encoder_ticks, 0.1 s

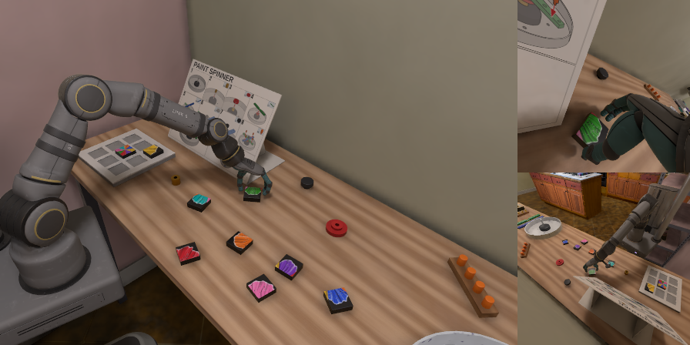R joints -30 37 -29 94 -20 28 64, 587 4 869, 0 0 -100, 79 -62 0, 57, tips 13 5 105, 17 74 106, 3 74 105. Torso joints 499. Base. Camera 139 -712 1556, 44 67 -60, 85 -53 2
1705,2468,1716,3118,1818,2369,2776,57,13,5,105,17,74,106,3,74,105,499,0,0,2048

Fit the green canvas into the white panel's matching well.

1703,2482,1714,3120,1818,2355,2785,57,13,4,105,17,74,106,3,74,105,499,0,0,2048
